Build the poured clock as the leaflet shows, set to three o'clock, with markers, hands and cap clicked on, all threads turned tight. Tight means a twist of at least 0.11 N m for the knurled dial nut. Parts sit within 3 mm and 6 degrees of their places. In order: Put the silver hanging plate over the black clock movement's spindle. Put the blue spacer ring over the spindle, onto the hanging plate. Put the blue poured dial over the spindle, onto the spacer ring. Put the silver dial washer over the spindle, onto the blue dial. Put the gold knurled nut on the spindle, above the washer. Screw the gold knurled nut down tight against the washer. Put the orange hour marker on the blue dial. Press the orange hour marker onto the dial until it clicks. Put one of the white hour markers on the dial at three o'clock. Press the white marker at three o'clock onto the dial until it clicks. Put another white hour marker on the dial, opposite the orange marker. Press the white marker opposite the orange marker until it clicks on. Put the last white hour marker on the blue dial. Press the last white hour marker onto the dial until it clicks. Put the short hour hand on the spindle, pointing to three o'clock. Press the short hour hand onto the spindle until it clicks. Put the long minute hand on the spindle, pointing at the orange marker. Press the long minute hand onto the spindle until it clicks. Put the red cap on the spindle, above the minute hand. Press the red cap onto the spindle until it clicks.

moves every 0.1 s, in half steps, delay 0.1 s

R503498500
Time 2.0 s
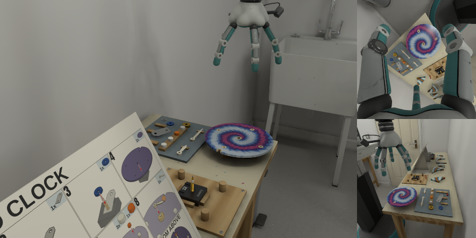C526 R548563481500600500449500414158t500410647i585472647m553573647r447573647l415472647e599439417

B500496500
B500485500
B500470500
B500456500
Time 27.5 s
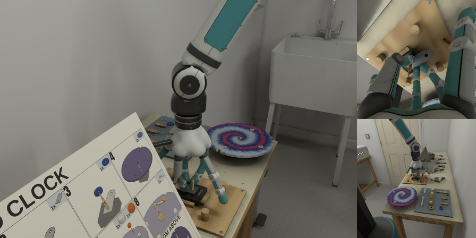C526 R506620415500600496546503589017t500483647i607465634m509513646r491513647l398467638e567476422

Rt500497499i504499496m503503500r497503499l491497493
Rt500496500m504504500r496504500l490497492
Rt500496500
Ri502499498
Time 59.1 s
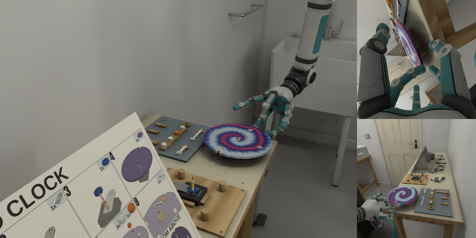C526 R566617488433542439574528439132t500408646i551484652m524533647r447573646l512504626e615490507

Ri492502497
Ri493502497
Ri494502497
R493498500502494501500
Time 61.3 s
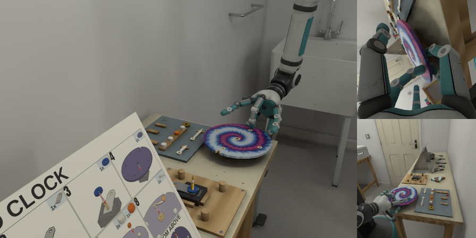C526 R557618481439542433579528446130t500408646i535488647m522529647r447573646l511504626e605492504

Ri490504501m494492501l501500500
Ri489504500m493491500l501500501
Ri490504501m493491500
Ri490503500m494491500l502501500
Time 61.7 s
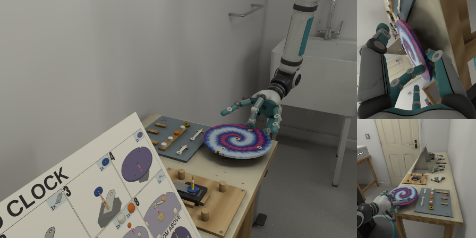C526 R557618481439542433579528446124t500408646i527492650m517523650r447573646l510503627e605492504

Ri488503499m493490499l504502497
Ri486502497m491489497l505502494
Rl507503491
Rm491491496l509503487
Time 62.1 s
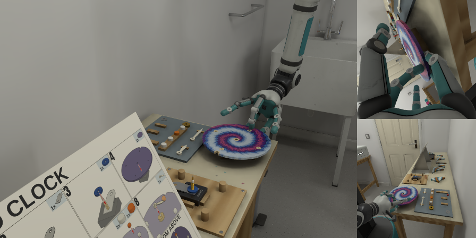C526 R557618481439542433579528446122t500408646i524493652m516520652r447573646l508503630e605492504

hold
hold
R501480498499500502500
R500460497496504502500
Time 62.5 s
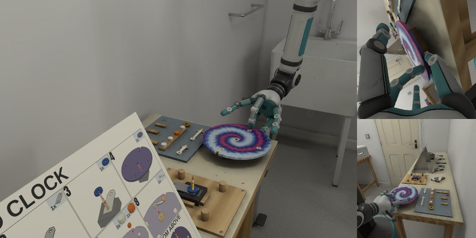C526 R557617481439542433579528446122t500408646i523494652m515519652r447573646l509503627e605492504

R489452485496516502500
R474454468496530502500
R463466456499540502500
R457480451500546500500
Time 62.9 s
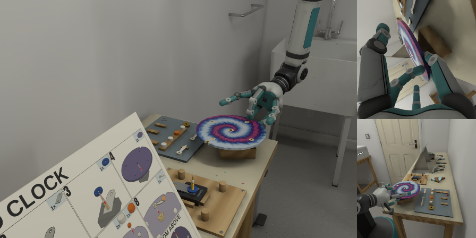C526 R552608477429540442569528433122t500408646i524494653m516519652r447573646l509503626e605484500

R455488447500548497500
R453488446500546497500
R452488447501544498500
R452490450502542497500
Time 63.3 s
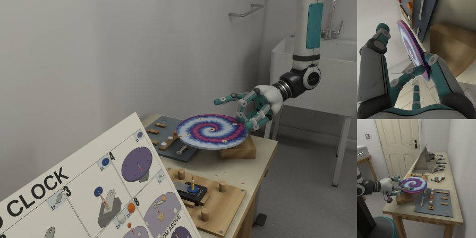C526 R541605467414542470543527414122t500408646i524494653m516519652r447573646l509503626e595478490

R455492450502538497500
R461492449503536500500
R463494448502534501500
R467494446502532501500
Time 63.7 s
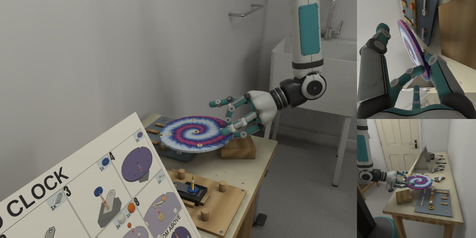C526 R531604456411545496518527406122t500408646i524494653m516519652r447573647l509503626e578475468

R470496443502530501500
R471496442500528503500
R469496440499530502500
R470498436500530500500
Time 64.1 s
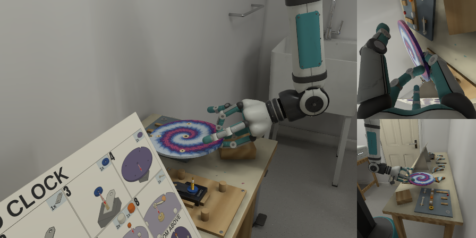C526 R524604444412544516497528404122t500408646i524494653m516519652r447573646l509503626e568475439

R469496430502530501500
R476498421500530503500
R489498407499526504500
R508500404502518504500
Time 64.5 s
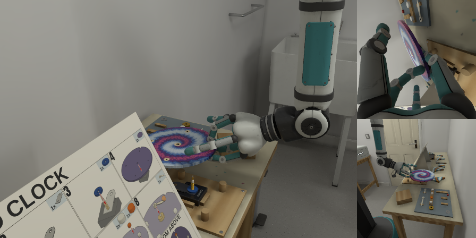C526 R518604428417544535476528407122t500408646i524494653m516519652r447573647l509503626e570474410

R528500411504510505500
R537502423502504507500
R537504433502502507500
R528510451
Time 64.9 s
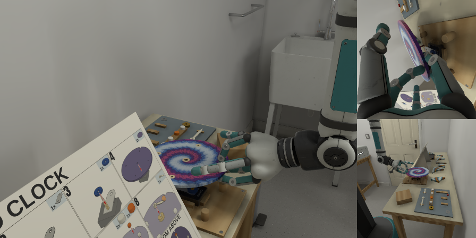C526 R524604409418540541469529410122t500408646i524494653m516519652r447573646l509503626e578477388

R518516471503500502500
R508514489
hold
hold
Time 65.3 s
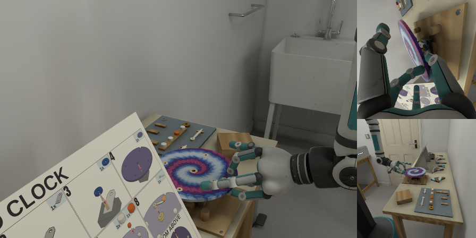C526 R527607403418538542468530410122t500408646i524494653m516519652r447573646l509503626e581482379

R502496501499500502500
hold
R502498501
hold
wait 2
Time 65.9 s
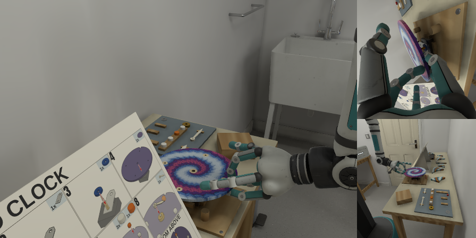C526 R527607403418538542468529410122t500408646i524494653m516519652r447573646l509503626e581482379

hold
hold
hold
R503498502
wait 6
R500498503
R500500503499498502500
R500506503
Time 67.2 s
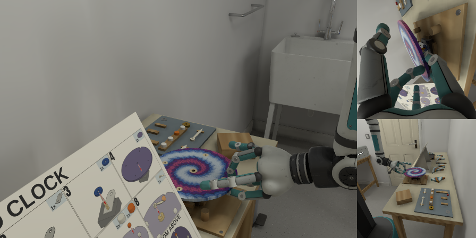C526 R527607404417538542468529410122t500408646i524494653m516519652r447573646l509503626e581482379

R502512504
R503516502
R502518501
R502518501
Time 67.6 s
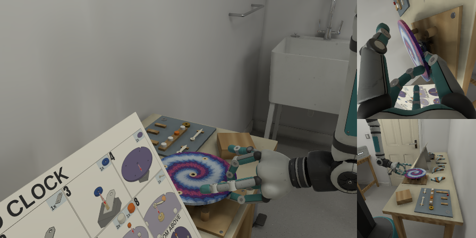C526 R527611404417538541468529410122t500408646i524494653m516519652r447573646l509503626e579485379

R502514501
R503508500
hold
hold
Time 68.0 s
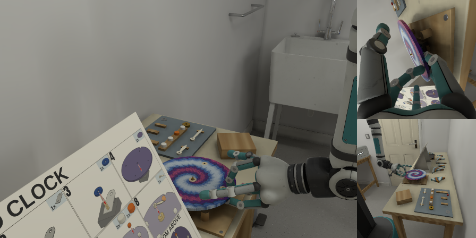C526 R527614404417538541468529410122t500408646i524494653m516519652r447573646l509503626e578488378

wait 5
R500500503502502501500
R500504503
R502508501
R502506501
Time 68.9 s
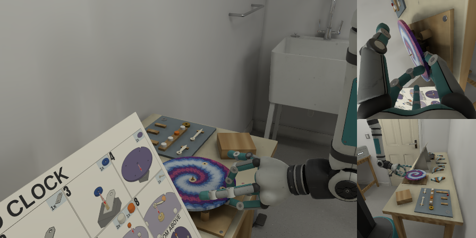C526 R527614404417538542468529410122t500408646i524494653m516519652r447573646l509503626e578489378

hold
hold
hold
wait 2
R503504500
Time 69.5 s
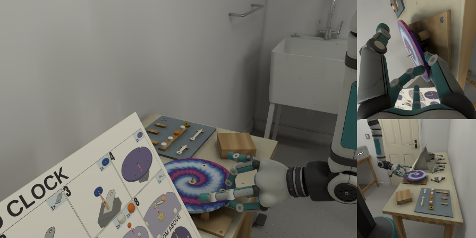C526 R526615404417538542468529410122t500408646i524494653m516519652r447573646l509503626e578490377

R503512500499500502500
R502514501
R502512501
R502506501
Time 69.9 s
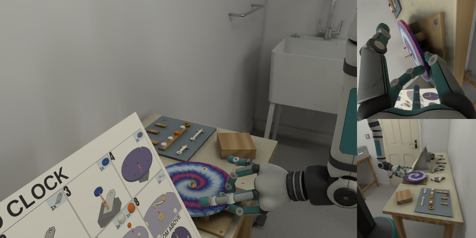C526 R527618404417538542467529410122t500408646i524494653m516519652r447573646l509503626e577492377

hold
hold
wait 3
Ri504499500m502503500l491497511
Ri510496499m505509499l487495513
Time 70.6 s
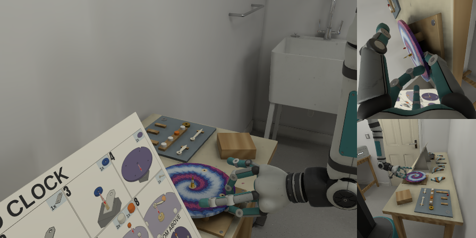C526 R527619404417538542468528410122t500408646i524494653m516519652r447573646l509503626e577494377

Ri510495499m505510499l482494515
Ri506496499m505510499l487496510
Ri501499497m501502497l497499505
Ri498500497m499499497
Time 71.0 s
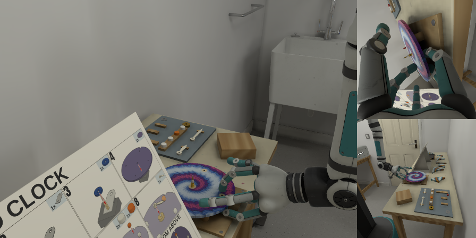C526 R527619404417537542467529410128t500408646i532490651m520528651r447573646l493498641e577494376

Ri498501498m499497496l502501502
Rm498497497l500500502
Rm499499499
Ri500500499m500501500l500500501
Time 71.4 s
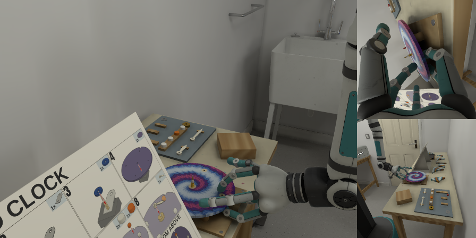C526 R527619404417537542467529410125t500408646i530491649m518524646r447573646l494498644e577494376

Rm501501501
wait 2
R504498501500500497500
R508498499498500496500
R512498497496500492500m500501500
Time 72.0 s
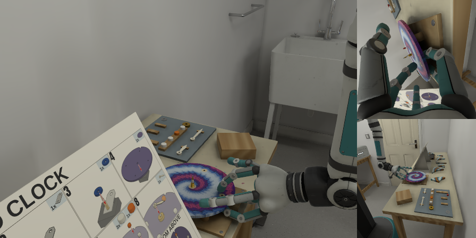C526 R527619404418538542468529410126t500408646i530491648m519525647r447573646l494498645e577493376

R515498493494500491500i501499499
R518498493494500488500m500501499
R520498493493500485500
R523494489492500484500
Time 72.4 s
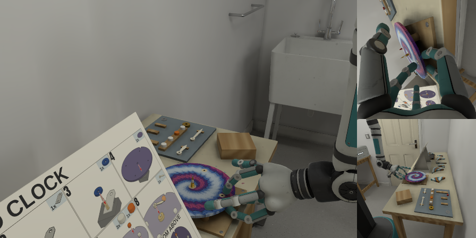C526 R530619402421547540470528409127t500408646i530490647m519526647r447573646l494498645e579489377

R525492489492500484500
R523480489494500491500
R520466493496500495500
R516452495
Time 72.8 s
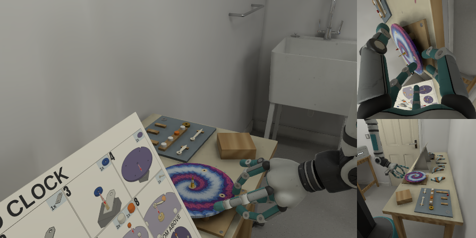C526 R535616400426555537473526407127t500408646i531490647m519526646r447573646l494498645e583481377

R510444497
R503444500
R502452501
R502472501
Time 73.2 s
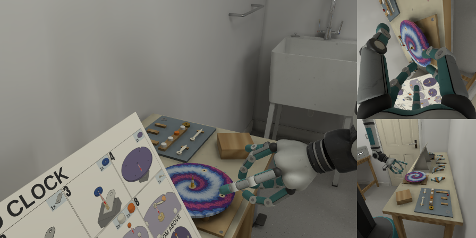C526 R537605399426556537473525407127t500408646i531490647m519526646r447573646l494498645e589469381

R502490501
hold
hold
R498492513487506498500t500514501i569478492m505506496r502497500l450483511
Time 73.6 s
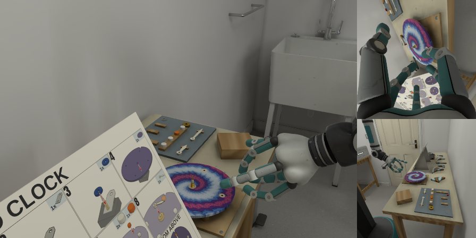C526 R537603399426556537473525407127t500408646i531490647m519526646r447573646l494498645e591466382

R490486527474514495500t500517501i582473482m503504492r504494500l401467491
R479490552464524491500t500518500m500500489r506492500l401467480
R472502572458532489500t500513499m496495490r506492500l434479473
R466508584455538490500t500511500i510497492m495493494r506492500
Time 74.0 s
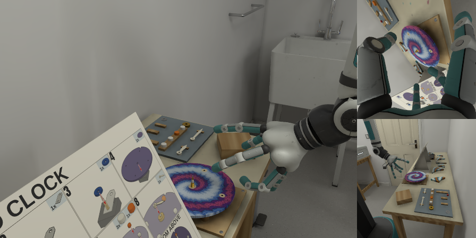C526 R534602407434567534461507408110t500427647i607465634m520528637r452566647l404468642e590460392

R463510592455540490500t500511500m494492497r506491500
R463510594457540491500t500511500m496495499r507491500l497499497
R463510594460540490500t500511500r507491500
R464512593462538492500t500510500m499499500r507491500
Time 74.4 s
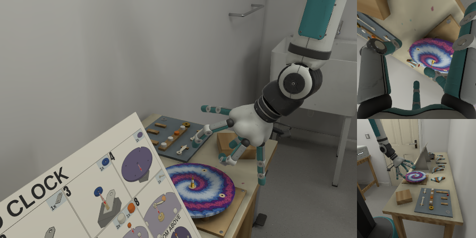C526 R526605426449582527435483426085t500441647i613463629m514520633r460555647l388464630e585456413

R464512593463538493500t500510500r507491500
R466512594466536492500t500511500r507490500
R467512592469532492500t500511496r507490500
R473510577475524494500t500511492r507490500
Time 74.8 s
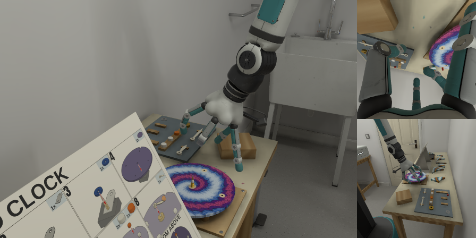C526 R518608446460590516416471454067t500454647i613463629m514520633r468544647l387463629e582457432

R478506561481518496500t500511488r507490497
R481506553484516495500t500511490r507490493
R477508562484518495500t500510494r507491489
R471512580482520491500t500507497r506491489
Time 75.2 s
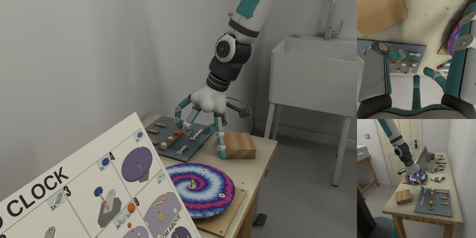C526 R512610460466594506409469472047t500468635i613463629m514520633r477532642l387463629e580460444

R467512592481522489500t500504499r506492493
R467512595482522487500t500503499r506492496
R464512593485520487500t500503500
R464512593488518486500t500500498i499500501m496495496r502497496l502501502
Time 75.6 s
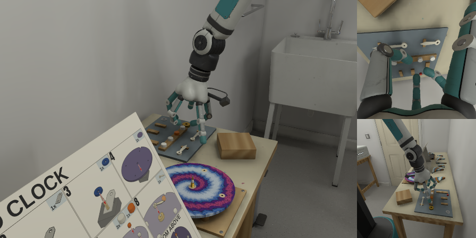C526 R505614480475597498404475491035t500474633i613463629m514520633r484522633l387463629e576469456

R464512593491516486500t500493500i499500500m500499500r501499500l499500500
R464512593496516485500t500496500r501499500
R465512588499516484500t500502501i501500499
R466512584502514487500t500507498i502500498m498497498r502497498l501500501
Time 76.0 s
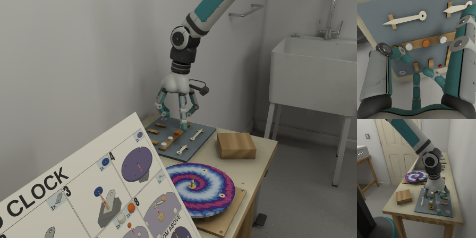C526 R497617500486599494401487505035t500471632i609464632m513518632r486520632l387463629e572483467

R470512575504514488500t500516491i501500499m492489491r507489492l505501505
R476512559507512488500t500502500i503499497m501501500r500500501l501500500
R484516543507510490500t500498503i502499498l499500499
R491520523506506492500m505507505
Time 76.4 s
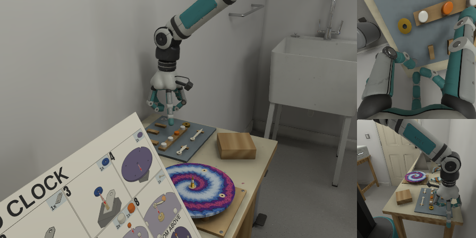C526 R491620515497600498401497514021t500481629i609465633m510514629r489515630l390464631e568501472

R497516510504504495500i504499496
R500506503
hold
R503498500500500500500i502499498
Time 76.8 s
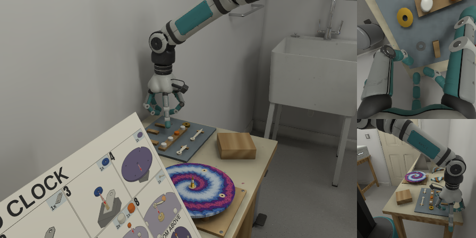C526 R490623517500600500401500517031t500477633i609465633m514519633r487519633l387464629e567510473

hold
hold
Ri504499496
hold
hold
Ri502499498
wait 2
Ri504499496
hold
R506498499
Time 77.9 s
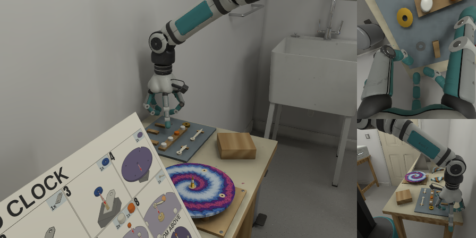C526 R490623517500600500401500517031t500476633i609465633m514519633r486519633l387464629e567510473

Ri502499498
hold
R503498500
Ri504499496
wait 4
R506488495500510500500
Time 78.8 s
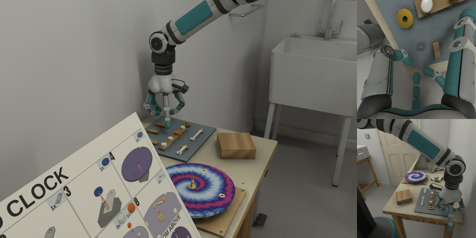C526 R490623517500600500401500517031t500476633i609465633m514519633r486519633l387464629e567510473

R508480489500524500500
R513486479500542500500
R517500473500556500500
R517506473500556500500
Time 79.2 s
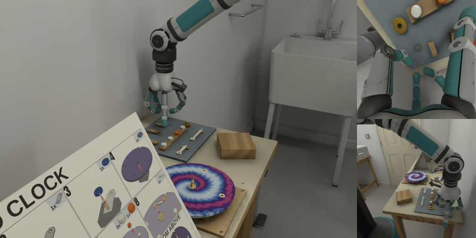C526 R491621515500600500406500534031t500476633i609465633m514519633r486519633l387464629e567505472

R515506476500550500500
R511504481500540500500
R511504485500528500500
R508500493500514500500
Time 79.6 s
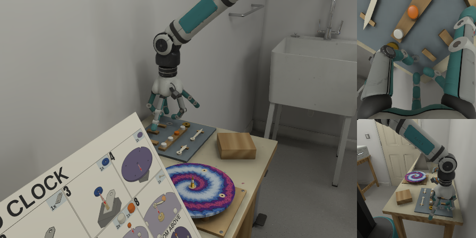C526 R494623509500600500426500567031t500476633i609465633m514519633r486519633l387464629e567500470

hold
hold
hold
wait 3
R503514502
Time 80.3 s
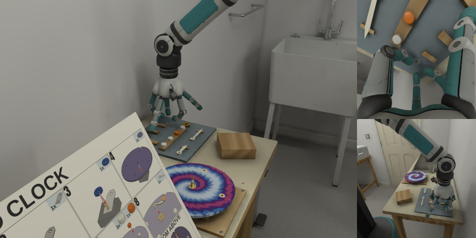C526 R494623508500600500430500571031t500476633i609465633m514519633r486519633l387464629e567500469

R502528504
R503530502
R503522502
R504510501
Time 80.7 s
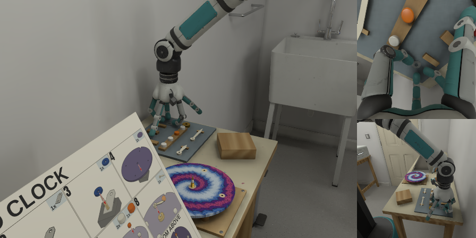C526 R494628509501600500430500571031t500476633i609465633m514519633r486519633l387464629e566504470

Ri505498495
Ri506498495
hold
Rt500502500i503499497m499499500r501499500
